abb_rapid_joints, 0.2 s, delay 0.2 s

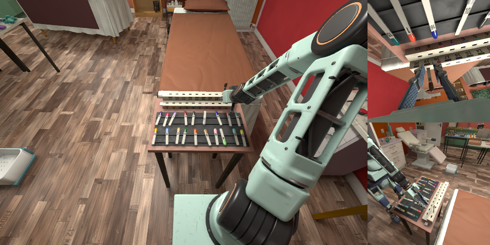R joints 37 43 27 117 8 -17 -35, 632 -101 101, 67 1 -74, -5 100 -3, 27. Torso joints 437. Base. Camera -6 136 713, 61 0 -80, 0 -100 0
MoveAbsJ [36.6,43.1,26.8,116.8,8.0,-16.6,-34.7], vmax, fine, tool0;
g_MoveTo 26.9;
Set_torso [437.3];
Set_base [0.0,0.0,0.0];

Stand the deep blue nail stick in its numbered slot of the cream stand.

MoveAbsJ [14.7,38.2,3.9,108.9,17.2,9.5,-33.5], vmax, fine, tool0;
Set_base [0.1,0.0,0.0];
